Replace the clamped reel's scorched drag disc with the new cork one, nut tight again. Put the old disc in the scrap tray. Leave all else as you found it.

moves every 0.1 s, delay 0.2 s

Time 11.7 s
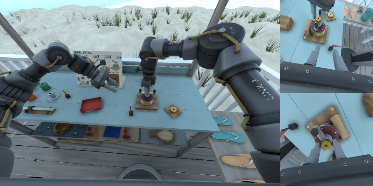C546 R512616364500600500549500587036e558530327 L465597351571570496495500400040e376565311

R500500500500542500500e501501500
R501500500500527500500
R500499500500513500500
R500500499
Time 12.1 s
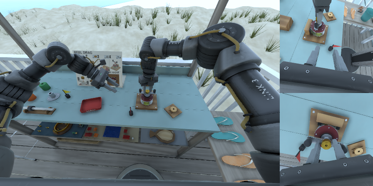C546 R512616364500600500596500528036e558529326 L465597351571570496495500400040e376565311

hold
R500500500500500500478
hold
R500500500
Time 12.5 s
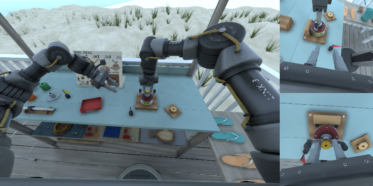C546 R512616364500600500598500522036e558530327 L465597351571570496495500400040e376565311

hold
hold
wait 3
R501500500500477500500e498491497
R501500500500454500500
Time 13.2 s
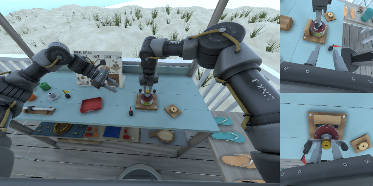C546 R511616364500600500598500522027e558530327 L465597351571570496495500400040e376565311

R501500500500441500500
R501500500500441500500
R501500500500441500500
R501500500500440500500e492485494
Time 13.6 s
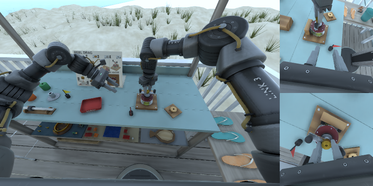C546 R512616364500600500569500573027e556525325 L465597351571570496495500400040e376565311

R501500500500440500500
R501500500500441500500e496493497
R501500500500441500500e500499499
R501500500500441500500e501501500
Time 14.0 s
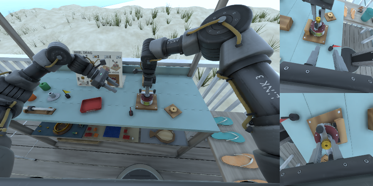C546 R511616364500600500494500600027e554521323 L465597351571570497495500400040e376565311

R501500500500441500500e501501500
R501500501500441500500e501500500
R501500501500442500500e500500500
R501500501500441500500e501500500
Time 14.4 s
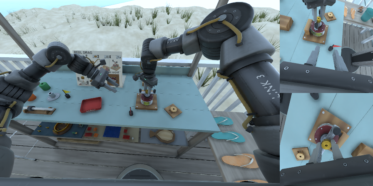C546 R511616364500600500429500571027e554521323 L465597351571570496495500400040e376565311

R501500501500441501500
R501500501500441501500e500498499
R501500501500441500500e501500500
R501500501500441500500e502502501
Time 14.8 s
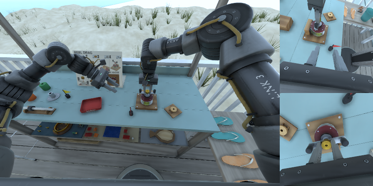C546 R512616364500600499400500497027e553520323 L465597351571570496495500400040e376565311

R501500501500442501500e502500500 L501500500
R500500501500441501500e501500500
R500500501500441501500e502500500
R500500500500441500500e501501501
